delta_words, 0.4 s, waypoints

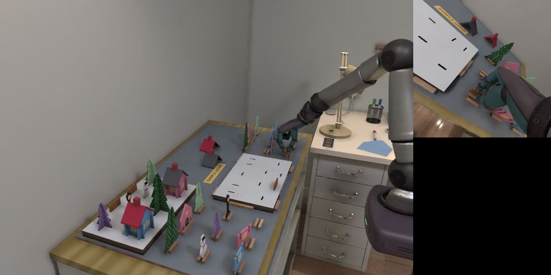R 327 585 1252, 1 100 0, -94 1 33, 2, tips 15 35 124, 24 53 126, 6 52 126, -10 40 66, -21 39 60. Base. Camera 631, 0 39 92, 100 0 0

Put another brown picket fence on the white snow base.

R left 11 up 41 near 40 cw 1 tipleft 1 close 2t502519494i498494497m499490495r500500495l501502495
